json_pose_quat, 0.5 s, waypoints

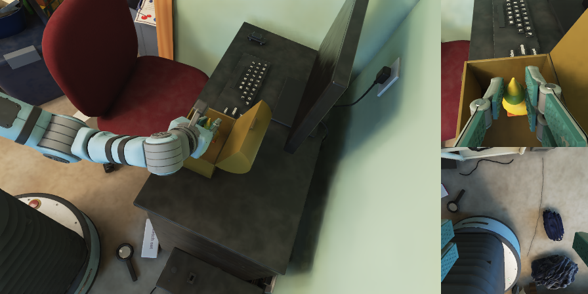R 454 -212 686, 0 0 -100, 0 -100 0, 120. L 493 491 832, 8 78 -62, 99 -11 -1, 24. Camera 599 130 1411, -8 48 -87, 91 39 13
{"right": {"position": [0.454, -0.212, 0.686], "rotation": [0.000, -1.000, 0.000, 0.000], "gripper": 0.120}, "left": {"position": [0.493, 0.491, 0.832], "rotation": [0.295, -0.669, -0.600, -0.324], "gripper": 0.024}}

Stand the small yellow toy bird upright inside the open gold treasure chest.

{"left": {"position": [0.493, 0.490, 0.787], "rotation": [0.291, -0.672, -0.599, -0.325], "gripper": 0.014}}
